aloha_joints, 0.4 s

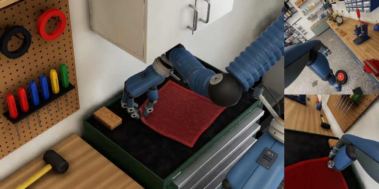R joints 65 4 -61 106 -18 74 83, 376 -768 27, 0 0 -100, 81 -59 0, 13, tips 27 54 197, 37 93 200, 7 94 199, -22 89 194. L joints 126 4 52 85 92 52 -99, 770 -57 460, 0 0 -100, -100 0 0, 154, tips 26 17 196, 37 -167 198, 7 -168 200, -22 -169 194. Torso joints 613. Camera 1415 229 1418, -54 -51 -67, -70 72 1
[2.198, 0.067, 0.911, 1.486, 1.606, 0.909, -1.725, 1.00, 0.026, 0.017, 0.196, 0.037, -0.167, 0.198, 0.007, -0.168, 0.200, -0.022, -0.169, 0.194, 1.131, 0.075, -1.065, 1.843, -0.317, 1.297, 1.457, 0.09, 0.027, 0.054, 0.197, 0.037, 0.093, 0.200, 0.007, 0.094, 0.199, -0.022, 0.089, 0.194, 0.613]

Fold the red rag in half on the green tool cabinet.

[2.197, 0.066, 0.912, 1.485, 1.607, 0.910, -1.726, 1.00, 0.026, 0.017, 0.196, 0.037, -0.167, 0.199, 0.007, -0.168, 0.200, -0.022, -0.169, 0.194, 1.125, 0.072, -1.054, 1.854, -0.304, 1.306, 1.444, 0.01, 0.026, 0.058, 0.198, 0.037, 0.085, 0.200, 0.007, 0.087, 0.199, -0.022, 0.081, 0.194, 0.613]
